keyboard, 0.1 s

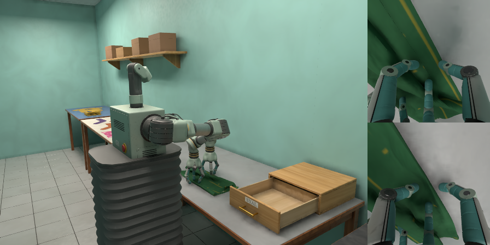R 48 675 1556, 0 100 1, -88 0 48, 48, tips 0 -32 147, 28 16 147, -28 16 147. L 153 669 1650, 0 100 0, 85 0 52, 47, tips 0 32 147, 27 -16 146, -27 -16 146. Base. Camera 691, 0 20 98, 100 3 0

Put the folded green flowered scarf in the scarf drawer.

R> x1
